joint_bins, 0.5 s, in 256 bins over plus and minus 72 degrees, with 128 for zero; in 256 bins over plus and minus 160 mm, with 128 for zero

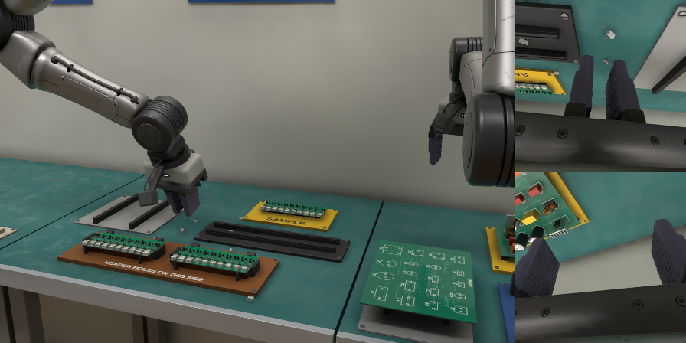R joints -31 4 -3 138 -1 -99 20, 214 -238 952, 13 -4 -99, 26 97 0, 94. L joints -16 58 -73 125 -24 -61 83, 87 242 856, 35 -6 -93, 16 99 0, 16. Torso joints 540. Base. Camera -724 -172 1186, 91 31 -28, 32 -95 0

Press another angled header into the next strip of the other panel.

128 128 128 127 128 129 128 255 110 106 154 126 130 89 189 36 130 128 128 128
